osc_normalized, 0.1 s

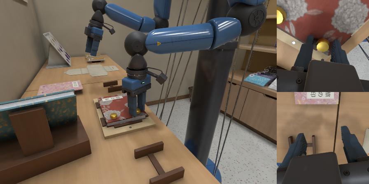R 468 -184 196, 30 6 -95, 45 -89 8, 66. L 279 193 47, 0 0 -100, -77 -64 0, 35. Base. Camera 348 662 323, -14 -90 -40, -99 16 0

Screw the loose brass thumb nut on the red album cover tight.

[0.000, 0.000, 0.000, 0.000, 0.000, 0.000, -0.41, 0.001, 0.000, 0.003, 0.000, -0.001, 0.353, 0.25, 0.000, 0.000, 0.000]
